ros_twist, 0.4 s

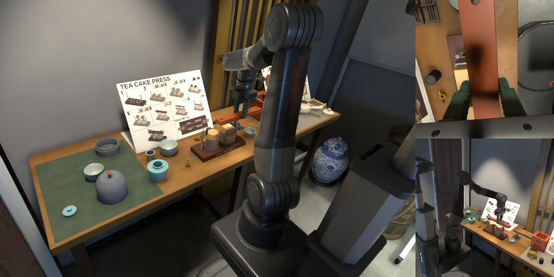R 430 -206 983, 0 0 -100, -100 -1 0, 36. Base. Camera -210 476 1472, 64 -52 -56, -59 -81 7

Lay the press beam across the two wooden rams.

twist: {linear: {x: -0.013, y: 0.009, z: -0.002}, angular: {x: 0.00, y: 0.00, z: 0.00}}
gripper: {position: 0.000}
cmd_vel: {linear: {x: 0.000, y: 0.000}, angular: {z: 0.000}}
